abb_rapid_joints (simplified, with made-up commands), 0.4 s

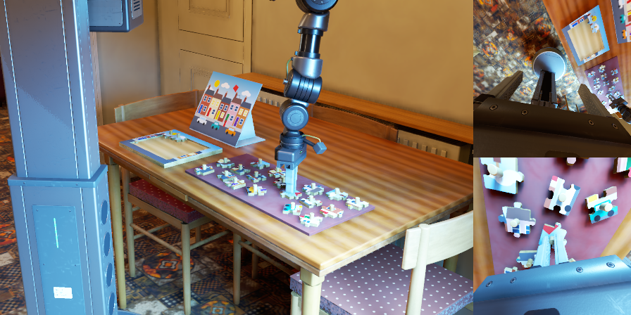R joints 25 79 -125 95 10 -15 26, 51 -580 808, 0 0 -100, -93 38 0, 10. L joints 121 2 -94 132 -66 21 -137, 316 27 1257, 0 0 -100, 0 -100 0, 110. Torso joints 932. Base. Camera -1392 -494 1420, 94 4 -34, 5 -100 1
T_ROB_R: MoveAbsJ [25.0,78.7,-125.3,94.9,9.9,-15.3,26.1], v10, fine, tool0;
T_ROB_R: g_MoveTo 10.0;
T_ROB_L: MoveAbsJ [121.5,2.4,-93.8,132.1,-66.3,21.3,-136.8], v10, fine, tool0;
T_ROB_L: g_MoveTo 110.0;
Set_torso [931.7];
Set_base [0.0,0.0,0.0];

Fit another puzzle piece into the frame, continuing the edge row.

T_ROB_R: MoveAbsJ [26.6,82.2,-124.4,99.1,7.7,-16.2,24.4], v50, fine, tool0;
T_ROB_R: g_MoveTo 0.0;
T_ROB_L: MoveAbsJ [121.5,2.4,-93.7,132.2,-66.2,21.3,-136.8], v10, fine, tool0;
Set_base [0.1,0.0,0.0];
